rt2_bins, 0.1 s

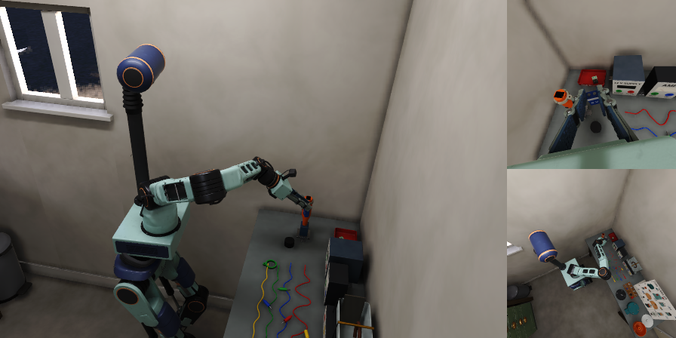R 575 173 251, 72 22 -65, 29 -96 0, 25. Base. Camera 473 -1111 1186, -8 85 -52, 99 12 4

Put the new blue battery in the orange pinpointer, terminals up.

0 130 145 133 127 128 113 255 128 128 128
